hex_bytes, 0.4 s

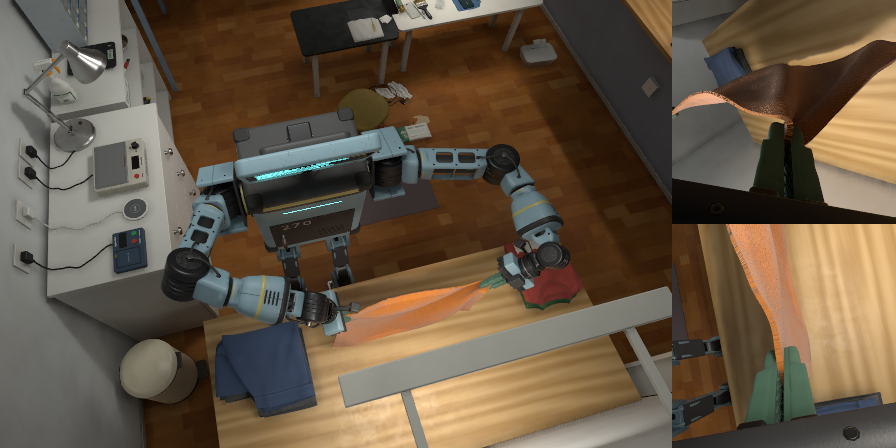R 21 1280 324, 42 90 11, 24 0 -97, 3. L 435 1284 420, -70 69 -17, 69 60 -41, 3. Base. Camera 2414, 0 90 44, 100 1 0

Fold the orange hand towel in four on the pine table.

7FE7C88127FD7E5809FFE8358027F67CC815638FEE800800800
